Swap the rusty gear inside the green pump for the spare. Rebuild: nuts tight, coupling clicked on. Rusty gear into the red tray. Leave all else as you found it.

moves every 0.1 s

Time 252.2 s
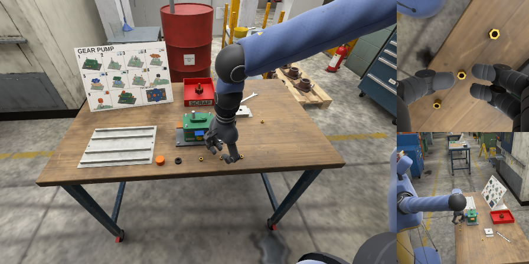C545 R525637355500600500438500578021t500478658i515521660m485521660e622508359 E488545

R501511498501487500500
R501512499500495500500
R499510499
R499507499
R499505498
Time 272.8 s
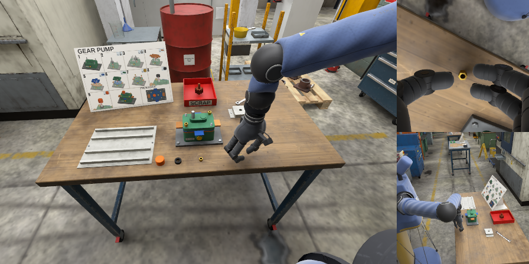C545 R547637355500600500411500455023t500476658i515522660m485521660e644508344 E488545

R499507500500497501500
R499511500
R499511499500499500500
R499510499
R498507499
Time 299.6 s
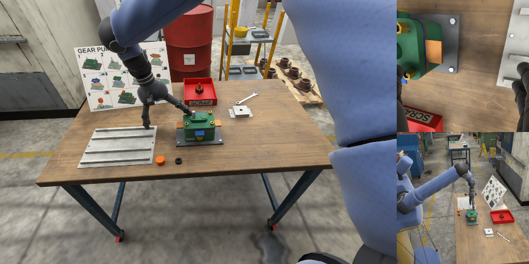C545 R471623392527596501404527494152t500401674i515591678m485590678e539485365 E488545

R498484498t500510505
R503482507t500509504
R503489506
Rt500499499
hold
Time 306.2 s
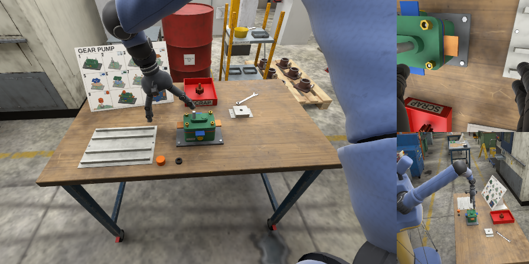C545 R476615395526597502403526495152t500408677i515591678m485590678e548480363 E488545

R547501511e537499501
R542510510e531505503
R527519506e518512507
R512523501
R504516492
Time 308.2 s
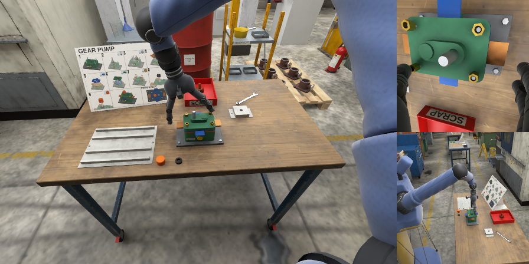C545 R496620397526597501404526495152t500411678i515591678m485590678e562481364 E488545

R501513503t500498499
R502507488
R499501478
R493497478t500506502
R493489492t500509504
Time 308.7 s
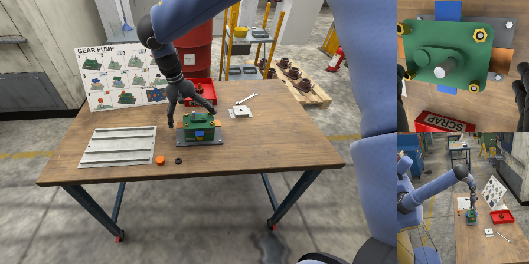C545 R496623394526596502404527494152t500402674i515591678m485590678e562482364 E488545

R498483507t500509504
R500495517t500507503
R500511517t500502501e495511506
R501513504t500498499e497509505
R502507488e505504502
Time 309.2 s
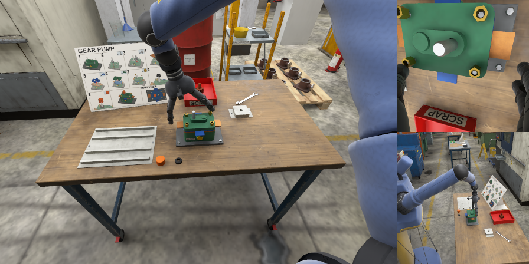C545 R496623399527596501404527494152t500407676i515591678m485590678e561483365 E488545

R499501478e506501500
R493497477
R493488491t500508504
R498483507t500509505
R500495517t500508504
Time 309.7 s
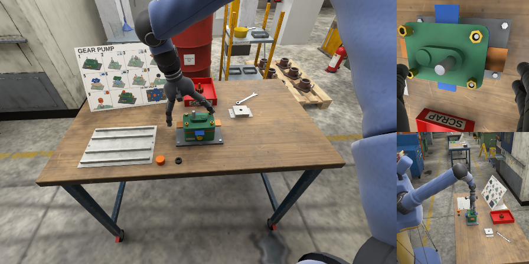C545 R496619395526597502404526495152t500408677i515591678m485590678e562481364 E488545

R500511516t500502501
R501513504t500498499
R502507488t500502500
R498501478e504499500
R493497477t500507503
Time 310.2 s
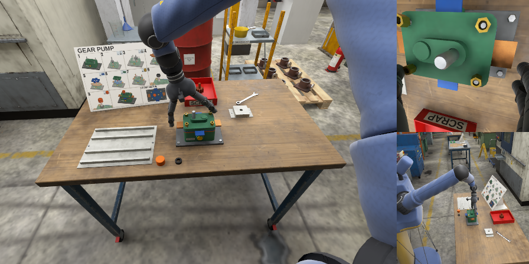C545 R497623397527596501404527494152t500402674i515591678m485590678e562483364 E488545

R494488491t500509504
R500481505t500510505
R503485508t500508503
R502493503t500501501
Rt500498499
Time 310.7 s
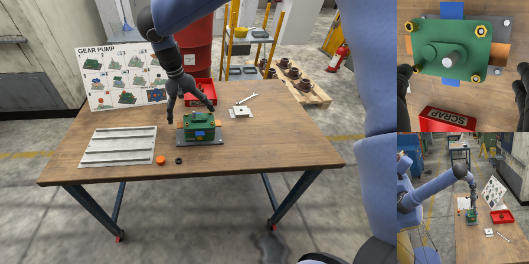C545 R497618396526597501403526495152t500412678i515591678m485590678e564480363 E488545

R499498498t500496499
hold
Rt500499499
R498504504
R496515512
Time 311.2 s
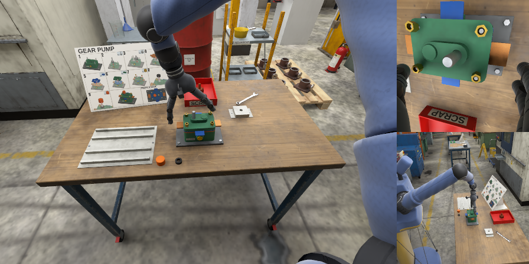C545 R496618396526597501403526495152t500409677i515591678m485590678e563481364 E488545

R497518509
R501510496e499506503
R500502483
R495498477t500506503
R493493484t500508505
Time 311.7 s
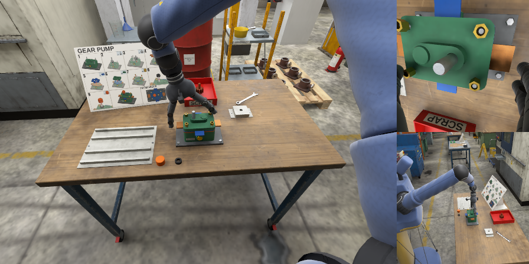C545 R496623394526596502404526494152t500401673i515591678m485590678e562483364 E488545

R496484500t500511506
R500488514
R500505519t500507503
R501514511t500500499e495512507
R502511495t500502500e501506503
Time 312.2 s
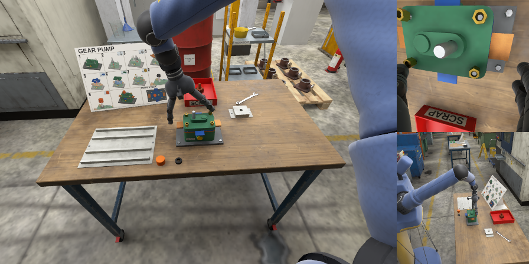C545 R496622399527596501404527495152t500406676i515591678m485590678e561483365 E488545

R500504482
R495499476
R493493483t500509504
R496484499t500511505
R500488513t500510504
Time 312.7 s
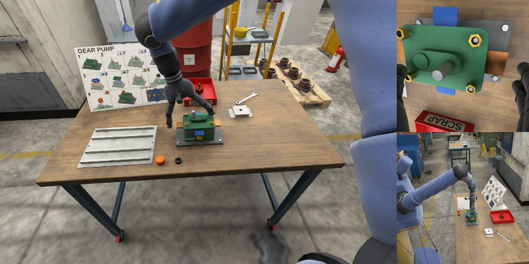C545 R495621394526596502404526495152t500407676i515591678m485590678e562481364 E488545

R500505519
R500515511t500499500e494511507
R502511495t500500501
R501504482
R496499476t500505502
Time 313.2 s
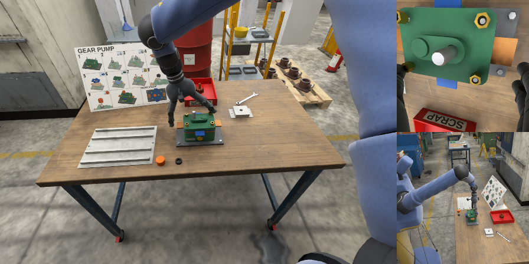C545 R497624398527596501404527494152t500403675i515591678m485590678e562483364 E488545

R493493483t500509504
R496484500t500511505
R499488514t500509504
R499504519t500507502
R500514510t500499499
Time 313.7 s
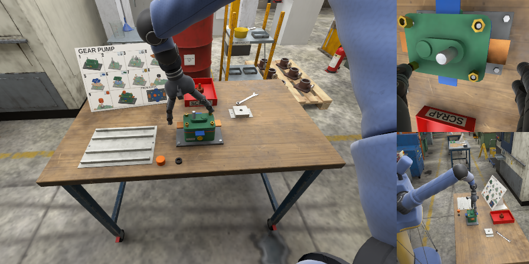C545 R496621398526597501404526495152t500409677i515591678m485590678e562483365 E488545

R503511495e501506503
R501504482
R495499476t500505502
R492493482t500508504
R496484499t500511505
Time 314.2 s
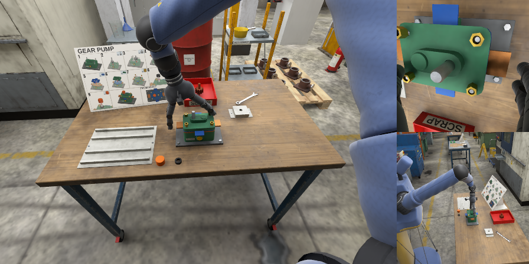C545 R495623393526596502404526494152t500404675i515591678m485590678e561482365 E488545

R499487514t500509504
R500505519t500506503
R501514511t500499500
R503511495t500501500e501506503
R500504482t500503501
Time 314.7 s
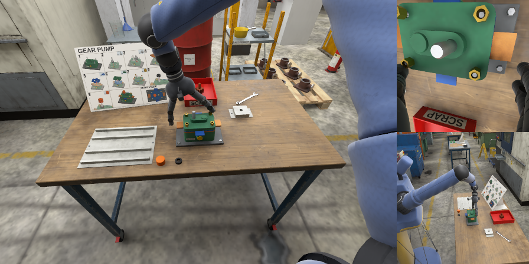C545 R497624398527596501404527494152t500405676i515591678m485590678e561484365 E488545

R494498475
R492493483t500508504
R496484500t500511505
R500488514t500509504
R500504518t500507503
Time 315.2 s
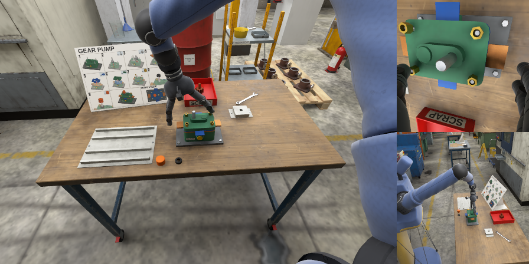C545 R496620396526597502404526495152t500410678i515591678m485590678e563481364 E488545

R501514510t500499500
R502511495t500501500e500506503
R501504482
R495499476
R493493483t500508504
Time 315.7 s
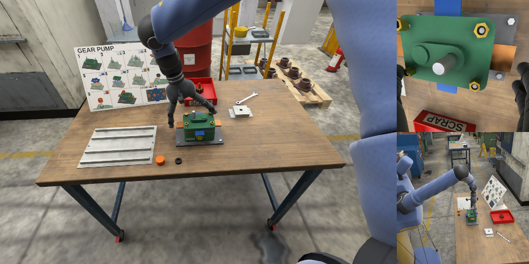C545 R496624394526596502404527494152t500402673i515591678m485590678e562483364 E488545

R497484499t500510505
R502482508t500509504
R502489505t500506502
R501496500t500499500
Rt500496499
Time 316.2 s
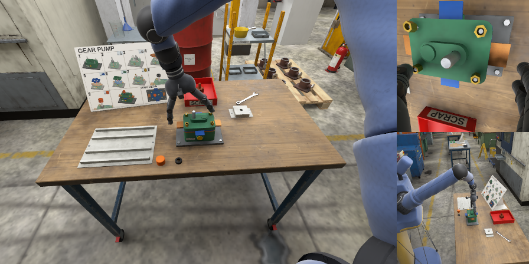C545 R496619396526597501403526495152t500413678i515591678m485590678e564480363 E488545

Rt500496499
Rt500498499
R499500500
R497509508
R496517514
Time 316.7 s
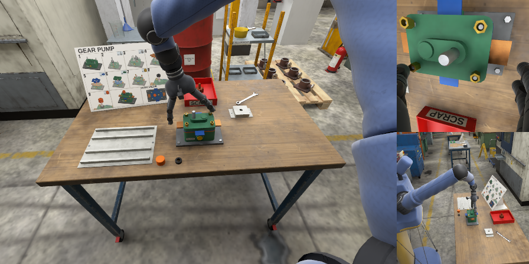C545 R496621398526597501404526495152t500407677i515591678m485590678e563482364 E488545

R499514504e493510506
R502506489t500503501
R498499479t500505502
R493497478
R494488492t500510504
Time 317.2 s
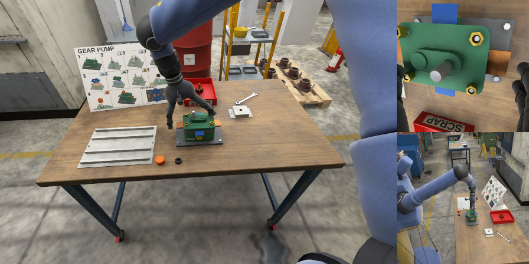C545 R495623393526597502404526494152t500403674i515591678m485590678e561483365 E488545

R498483507t500511504
R500495517t500508503
R500512516t500501501
R502513504t500497500e496509505
R503507488t500501501
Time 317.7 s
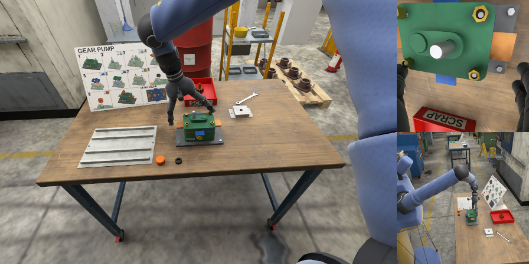C545 R496624398527596501404527494152t500405676i515591678m485590678e561484365 E488545

R498500478
R493497478t500506502
R494488492t500509504
R498483507t500510504
R500495517t500507503
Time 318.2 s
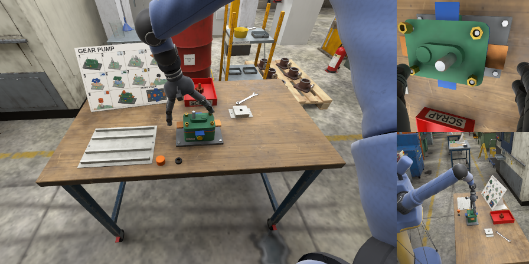C545 R495620396526597502404526495152t500410678i515591678m485590678e562481364 E488545

R500512516t500501500
R502513503t500497499e496509505
R502506488
R498499478
R493497478t500505503
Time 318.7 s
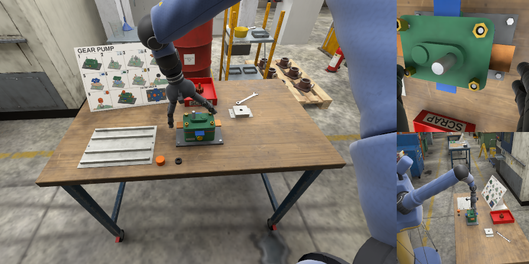C545 R496624394526596502404526494152t500401674i515591678m485590678e562483365 E488545

R494489492t500509504
R498483507t500510504
R501495517t500508503
R500511516t500501501
R502513503t500498499
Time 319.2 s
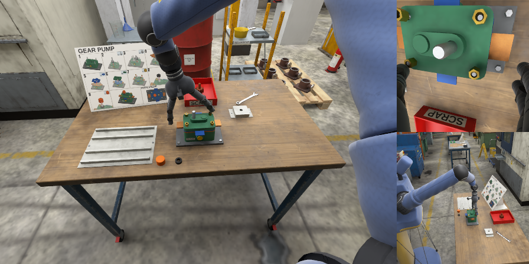C545 R496623400526596501404526495152t500406676i515591678m485590678e561483365 E488545

R502506488t500501500e502502501
R498500479
R492496478t500505502
R494488491t500509504
R500481505t500510505
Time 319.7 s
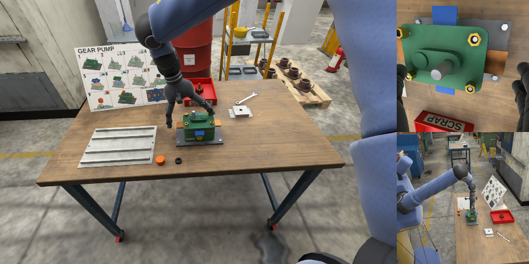C545 R495621394526597502404526495152t500407676i515591678m485590678e562482365 E488545

R504485508t500507504
Rt500501501
R500497499t500498499
Rt500497498
R498498498
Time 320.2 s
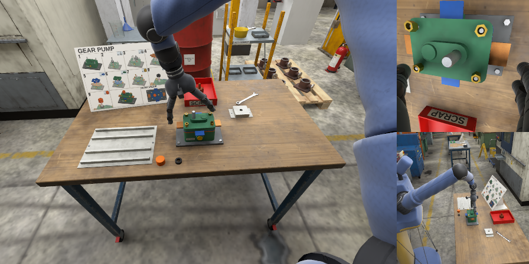C545 R496618396526597501403526495152t500409677i515591678m485590678e564480363 E488545

hold
R500497495
R500492489
R499492479
R499498469500500499500e500496498
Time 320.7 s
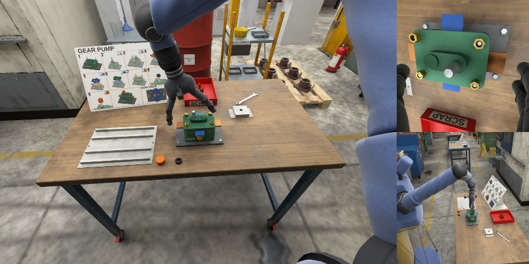C545 R496617390526597502403526495152t500408677i515591678m485590678e565479362 E488545

R499508470
R498517482
R500518489
R504511486
R502502480
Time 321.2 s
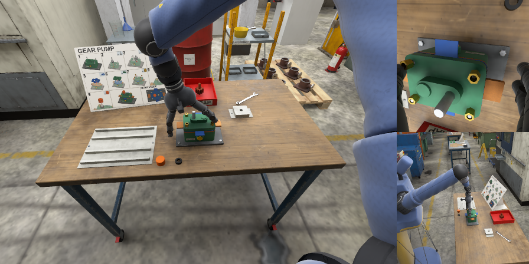C545 R498623381527596502404527494152t500403674i515591678m485590678e564481363 E488545

R495498476
R492492484t500508504e498497498
R496484501t500510505e503492495
R500487515t500509504e506496497
R501504520e501508505
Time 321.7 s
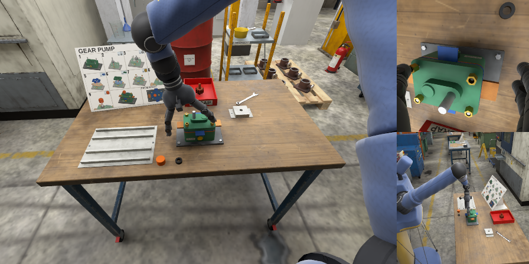C545 R496619381526596502404526495152t500411678i515591678m485590678e565478363 E488545

R501515512t500499500e498513508
R502510496t500499500e501507504
R500503482
R495498476t500505502
R493493484t500509504
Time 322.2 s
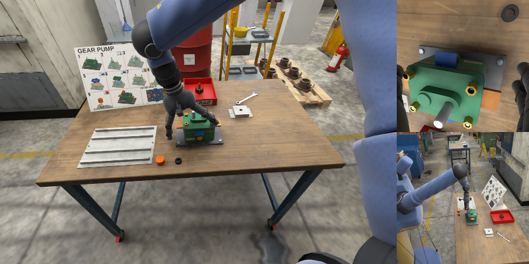C545 R496623377527596502404527494152t500402674i515591678m485590678e563480363 E488545

R497484501t500511505
R500488514t500510504
R500504519t500506502
R500514511t500499500e497511507
R502510496t500499500e501505503
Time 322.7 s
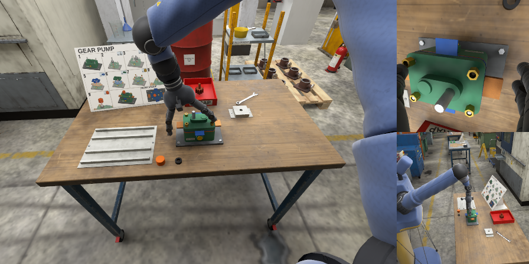C545 R496622383527596501404527495152t500406676i515591678m485590678e563481364 E488545

R501504482
R496499476t500505502
R493493484t500509504
R496484501t500511505
R500488514t500510504
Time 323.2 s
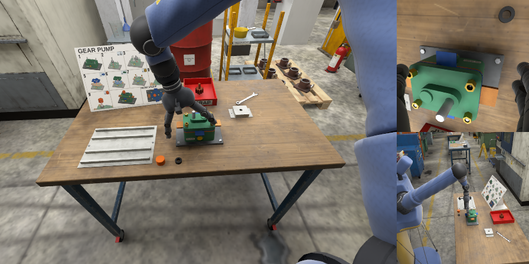C545 R496619379527596502404527495152t500409677i515591678m485590678e564479363 E488545

R500504519
R501514510t500499500e497511507
R502510495t500499500e501505503
R501504482t500502501e506502501
R495499476t500505502e502501500
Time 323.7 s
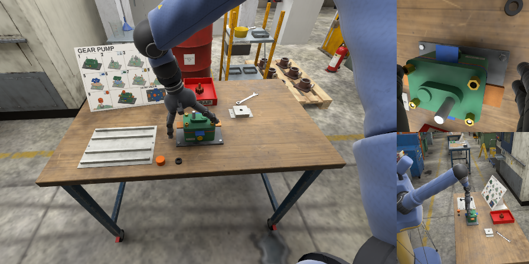C545 R497623379528596501404528494152t500401673i515591678m485590678e564481363 E488545

R493493484t500509504
R496484501t500511505
R500488514t500510504
R500504519t500506502
R501514510t500499500
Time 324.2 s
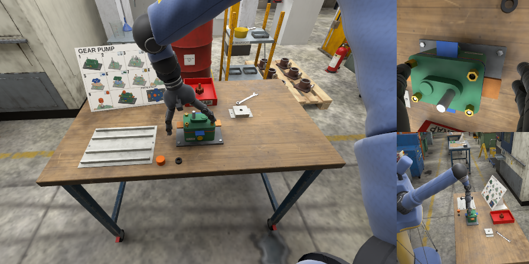C545 R496621383527596501404527495152t500408676i515591678m485590678e564480363 E488545

R503510495t500499500
R501504482
R495499476t500505502e501499500
R493493483t500508504e500496498
R497484499t500511505e506492495
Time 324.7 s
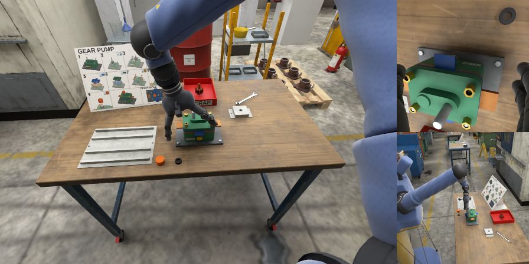C545 R496622377527596502404527494152t500405676i515591678m485590678e563480364 E488545

R502482508t500509504
R503488506
Rt500499499
Rt500497499
hold
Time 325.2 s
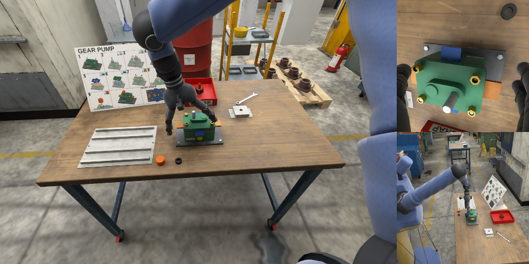C545 R497618379526596501404526495152t500409677i515591678m485590678e566478362 E488545

Rt500498499
R499501500
R498510508
R497518514500500501500
R500515504
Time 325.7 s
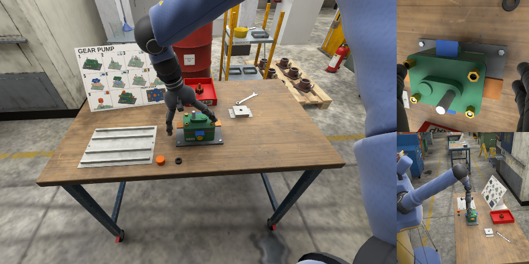C545 R497623383526597501404526495152t500404675i515591678m485590678e565481364 E488545

R502507489
R498500478t500505502
R493497478e496498499
R494489492t500511505
R498483508t500511505
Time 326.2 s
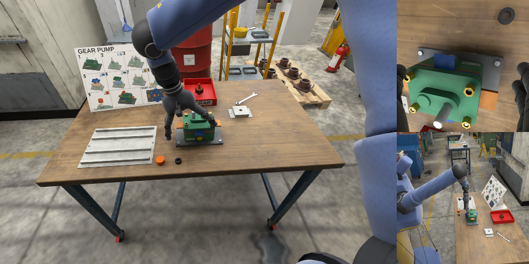C545 R496621378526597502404526495152t500406676i515591678m485590678e564480364 E488545

R501494518t500509505
R500512517t500504502
R502514504t500498500
R502508488t500503501
R498500478t500504501
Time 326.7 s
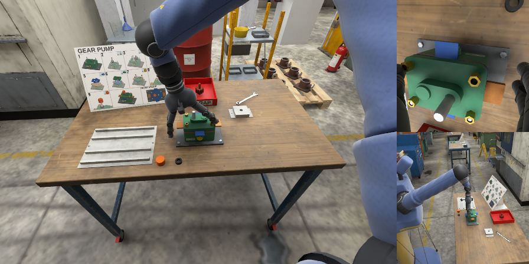C545 R498624381527596501404527494152t500403675i515591678m485590678e565482364 E488545

R493497477t500508503e499499499
R494489491t500512505
R498483507t500512505
R500494518t500510504
R500512517t500504502
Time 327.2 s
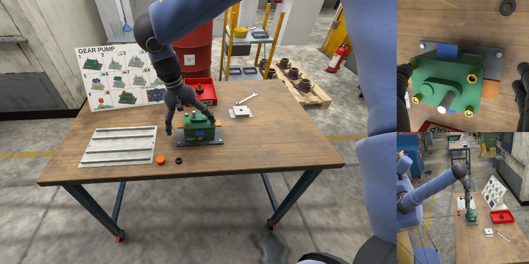C545 R497621382526597501404526495152t500409677i515591678m485590678e566480363 E488545

R502514503t500498499
R502508488t500502501
R498501478e503500499
R493497477t500506503
R494488490t500511505
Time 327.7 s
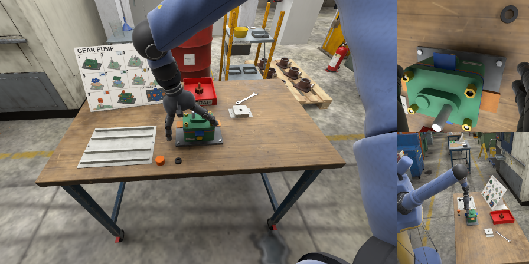C545 R496623377526596502404526494152t500402674i515591678m485590678e564480364 E488545

R499483507t500512506
R500495518t500510504
R500512517t500504501
R501513503t500499499
R502508488
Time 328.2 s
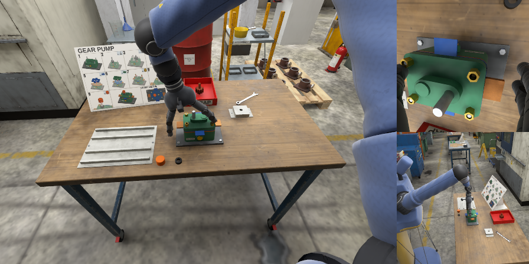C545 R497624382527596501404527494152t500405675i515591678m485590678e564482364 E488545

R498501478e503499500
R493497477
R493488490t500511505
R499483507t500512506
R501495518t500510505
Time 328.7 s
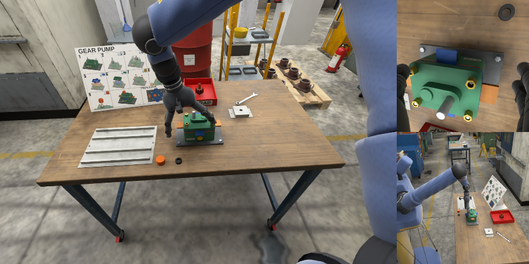C545 R497620380526597502404526495152t500411678i515591678m485590678e565479363 E488545

R500512517t500504502
R501514503t500498499
R502507488
R498500477t500503501e504500499
R493497476t500507503
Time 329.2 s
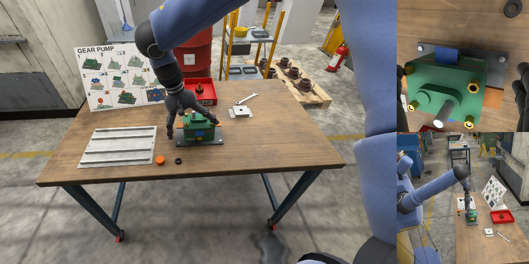C545 R497624378526596501404526493152t500400673i515591678m485590678e564481363 E488545

R494488490t500511505
R499483508t500512505
R500495518t500509504
R500512517t500503501
R501513503t500498499
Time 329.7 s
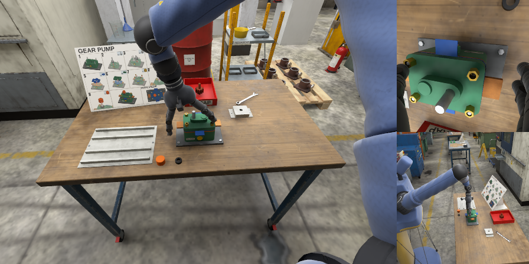C545 R497623383527596501404527495152t500407676i515591678m485590678e565481364 E488545

R502507488e503503502
R498500477
R493497476t500506503
R495489490t500510505
R501481505t500511505
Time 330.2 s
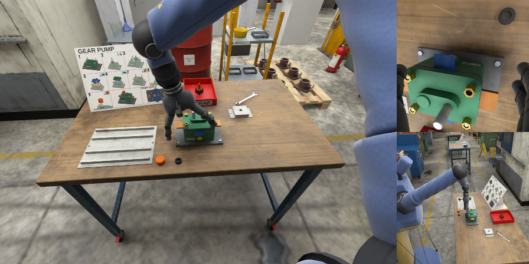C545 R496622378526597502404526494152t500407676i515591678m485590678e564481364 E488545

R503484509t500508504
Rt500502501
R500498499t500498499
Rt500496498
hold
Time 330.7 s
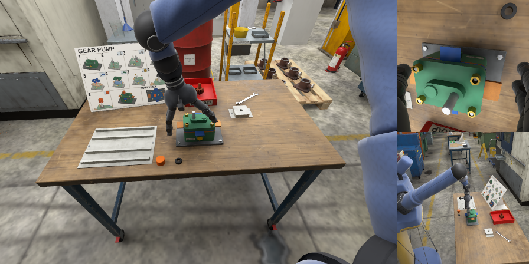C545 R497619379525597501403525495152t500410677i515591678m485590678e567479362 E488545

hold
R497509507
R496518514500500499500e489513508
R499515505
R502506489
